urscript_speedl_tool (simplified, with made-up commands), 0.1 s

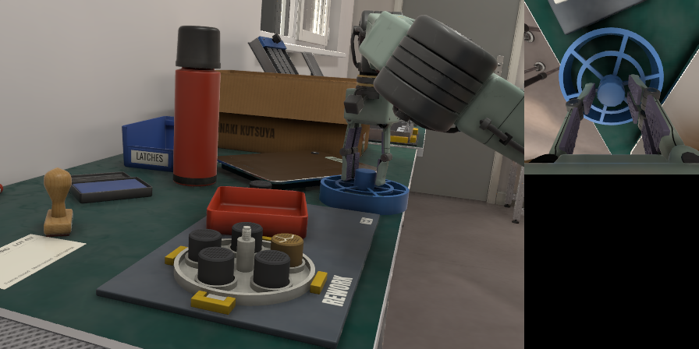R 198 191 892, 0 100 0, -79 0 62, 48. Camera 247, 1 23 97, 100 -6 0

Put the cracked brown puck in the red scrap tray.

speedl(in_tool([0.000, 0.000, 0.000, 0.00, 0.00, 0.00]), a=5)
rq_move(144)
